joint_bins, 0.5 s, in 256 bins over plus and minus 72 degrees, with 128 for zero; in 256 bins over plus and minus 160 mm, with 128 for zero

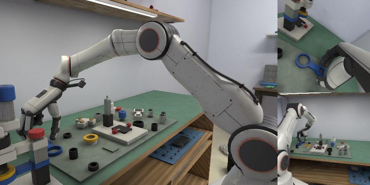R joints -20 43 65 15 83 -119, 644 362 36, 0 0 -100, -20 98 0, 44, tips 21 34 176, 33 99 178, 9 99 178, -14 58 93, -30 55 85. Torso joints 328. Base. Camera -117 462 359, 80 -56 -21, -57 -82 1

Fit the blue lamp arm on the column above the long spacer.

128 128 129 129 127 128 43 129 139 126 127 120 127 128 121 127 128 128 126 128 128 126 128 128 128 128
